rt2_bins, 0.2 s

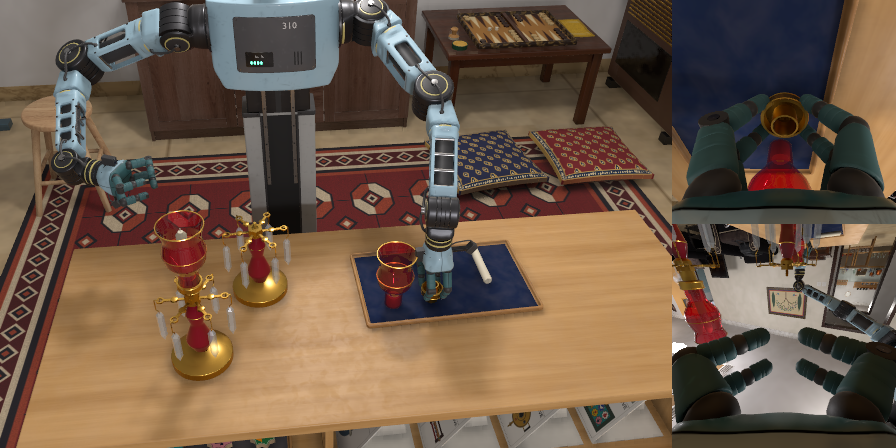R 409 -290 257, 40 92 -1, -92 40 0, 24, tips 19 -20 109, 19 20 109, -19 20 109, -19 -20 109. L 580 330 48, 0 0 -100, 100 5 0, 30, tips 19 23 130, 19 -23 131, -19 -23 131, -19 24 131. Base. Camera 1660 -7 1118, -78 8 -62, 10 100 1

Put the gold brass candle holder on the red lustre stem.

0 128 128 128 128 128 128 202 128 128 128 128 128 128 128 128 128 128 128 128 126 133 157 125 117 136 221 128 128 128 128 129 128 128 128 128 128 127 127 128 128 128
